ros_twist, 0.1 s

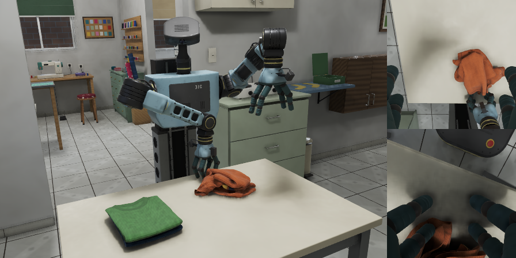R 323 -37 15, 0 -1 -100, -36 93 -1, 39, tips 19 -28 131, 19 28 131, -19 28 131, -19 -28 130. L 565 90 316, 0 0 -100, 0 -100 0, 112, tips 19 66 131, 19 -66 131, -19 -66 131, -19 66 131. Base. Camera 1395 -575 548, -87 40 -27, 42 90 -4

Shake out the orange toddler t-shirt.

right_twist: {linear: {x: 0.000, y: 0.000, z: 0.000}, angular: {x: 0.00, y: 0.00, z: 0.00}}
right_gripper: {position: 0.040}
right_thumb: {thumb_x: 0.000, thumb_y: 0.000, thumb_z: 0.000}
right_index: {index_x: 0.000, index_y: 0.000, index_z: 0.000}
right_middle: {middle_x: 0.000, middle_y: 0.000, middle_z: 0.000}
right_ring: {ring_x: 0.000, ring_y: 0.000, ring_z: 0.000}
left_twist: {linear: {x: 0.001, y: -0.003, z: -0.003}, angular: {x: 0.00, y: 0.00, z: 0.00}}
left_gripper: {position: 0.112}
left_thumb: {thumb_x: 0.000, thumb_y: 0.000, thumb_z: 0.000}
left_index: {index_x: 0.000, index_y: 0.000, index_z: 0.000}
left_middle: {middle_x: 0.000, middle_y: 0.000, middle_z: 0.000}
left_ring: {ring_x: 0.000, ring_y: 0.000, ring_z: 0.000}
cmd_vel: {linear: {x: 0.000, y: 0.000}, angular: {z: 0.00}}
